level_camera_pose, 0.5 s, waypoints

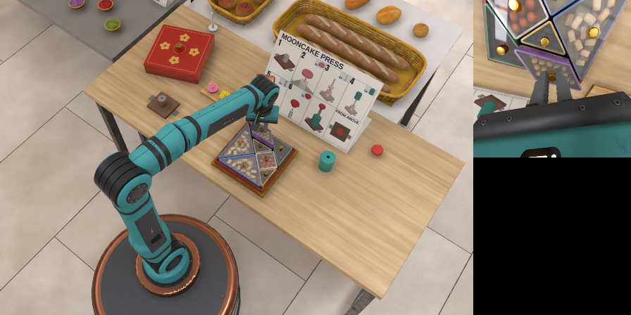R 66 1447 941, 1 100 1, -99 1 12, 14. Base. Camera 1536, -1 87 49, 100 2 0
R517862485501600501401501512014 B500500500

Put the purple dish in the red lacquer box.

R517865485501600500401501512000
